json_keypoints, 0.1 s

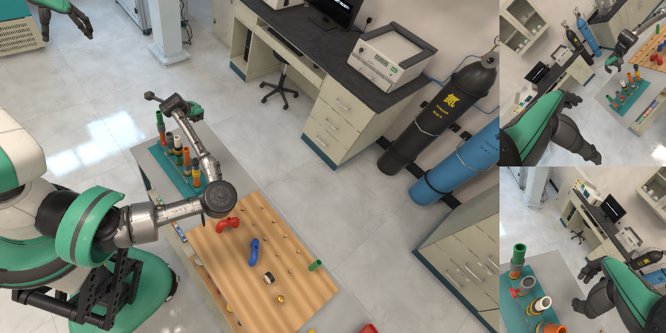R 526 -227 292, 3 -1 -100, 99 -13 3, 37, tips 15 21 124, 24 73 125, 6 73 125, -10 40 66, -21 39 59. L 481 133 565, 0 0 -100, -62 78 0, 96, tips 15 12 123, 21 -106 124, 4 -106 125, -13 -107 122, -28 -104 102. Base. Camera -155 -541 1111, 57 4 -82, 27 -95 15
{"right": {"points": [522.9, -225.4, 411.6, 498.1, -222.9, 290.8, 554.6, -230.4, 292.5], "thumb": [14.9, 20.9, 124.2], "index": [23.7, 73.1, 124.8], "middle": [6.0, 72.7, 125.0], "ring": [-10.0, 40.1, 66.0], "little": [-21.3, 38.9, 59.4]}, "left": {"points": [480.7, 132.8, 684.8, 444.7, 178.2, 564.8, 516.7, 87.3, 564.9], "thumb": [15.1, 12.0, 123.1], "index": [21.1, -105.7, 124.2], "middle": [4.0, -106.2, 125.3], "ring": [-12.5, -106.9, 121.5], "little": [-28.1, -104.4, 102.2]}, "base": [0.0, 0.0, 0.000]}

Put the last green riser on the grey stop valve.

{"right": {"points": [505.4, -279.9, 400.9, 479.5, -276.2, 280.4, 535.8, -286.9, 281.6], "thumb": [15.0, 21.1, 124.2], "index": [23.6, 72.5, 124.8], "middle": [6.0, 72.3, 125.0], "ring": [-10.0, 40.1, 65.8], "little": [-20.7, 39.0, 59.0]}, "left": {"points": [480.2, 132.6, 685.1, 444.2, 178.1, 565.1, 516.3, 87.2, 565.1]}}
